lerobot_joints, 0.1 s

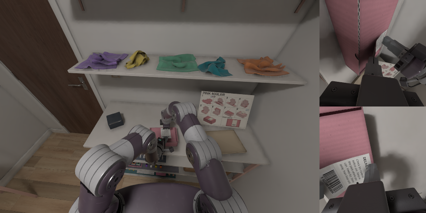R joints -16 63 5 76 -10 24 -66, 582 -58 82, 22 -1 -97, 97 0 22, 0. L joints -33 31 72 74 6 -61 103, 470 -52 96, 79 -41 -45, 50 0 87, 0. Torso joints 779. Base. Camera 25 -1 859, 72 -1 -70, -1 -100 0
{"right_j1.pos": -15.8, "right_j2.pos": 63.5, "right_j3.pos": 4.7, "right_j4.pos": 76.1, "right_j5.pos": -9.8, "right_j6.pos": 23.5, "right_j7.pos": -65.8, "right_grip.pos": 0, "left_j1.pos": -33.1, "left_j2.pos": 31.3, "left_j3.pos": 72.2, "left_j4.pos": 73.9, "left_j5.pos": 6.2, "left_j6.pos": -60.6, "left_j7.pos": 102.6, "left_grip.pos": 0, "t1.pos": 779.2, "forward.pos": 0.0, "left.pos": 0.0, "turn_left.pos": 0.0}

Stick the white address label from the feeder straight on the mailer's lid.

{"right_j1.pos": -15.7, "right_j2.pos": 64.0, "right_j3.pos": 4.8, "right_j4.pos": 75.7, "right_j5.pos": -9.8, "right_j6.pos": 23.1, "right_j7.pos": -66.0, "right_grip.pos": 0, "left_j1.pos": -33.0, "left_j2.pos": 31.4, "left_j3.pos": 72.2, "left_j4.pos": 73.8, "left_j5.pos": 6.1, "left_j6.pos": -60.5, "left_j7.pos": 102.6, "left_grip.pos": 0, "t1.pos": 779.1, "forward.pos": 0.0, "left.pos": 0.0, "turn_left.pos": 0.0}
